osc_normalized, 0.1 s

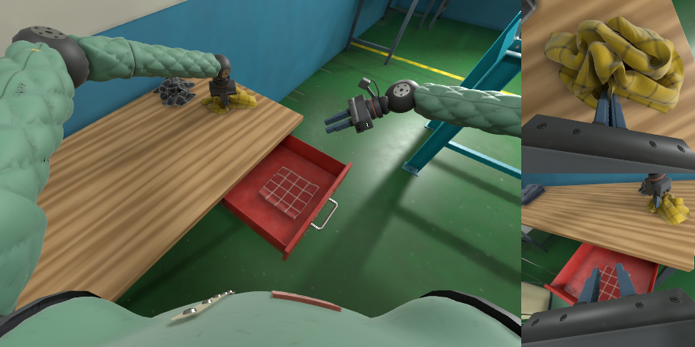R 679 -227 996, 7 82 -57, 100 -8 0, 28. L 1005 162 840, 25 4 -97, 14 -99 0, 2. Base. Head 0 54. Camera 138 -3 1495, 57 0 -82, 0 -100 0

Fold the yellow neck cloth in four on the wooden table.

[0.000, 0.000, 0.000, 0.000, 0.000, 0.000, 0.49, 0.000, 0.000, 0.044, 0.000, 0.000, 0.000, 1.00, 0.000, 0.000, 0.000, 0.000, 0.000]
